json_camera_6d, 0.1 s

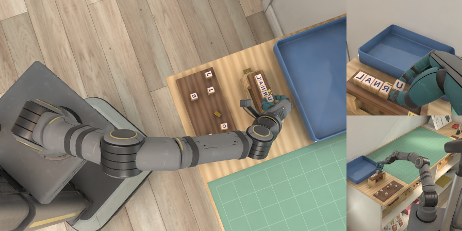R 260 -43 1226, -16 -32 93, 95 -31 5, 7, tips 13 25 104, 13 50 105, 6 38 52. Base. Camera 1319, -1 -16 -99
{"arm": {"position": [0.260, -0.043, 1.226], "rotation": [-0.273, -0.895, -0.353, 0.949, -0.310, 0.053], "gripper": 0.007, "thumb": [0.013, 0.025, 0.104], "index": [0.013, 0.050, 0.105], "middle": [0.006, 0.038, 0.052]}, "base": [0.000, 0.000, 0.000]}

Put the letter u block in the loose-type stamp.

{"arm": {"position": [0.260, -0.042, 1.237], "rotation": [-0.264, -0.899, -0.350, 0.952, -0.301, 0.055], "gripper": 0.000, "thumb": [0.015, 0.036, 0.101], "index": [0.015, 0.041, 0.102], "middle": [0.006, 0.037, 0.053]}, "base": [0.000, 0.000, 0.000]}
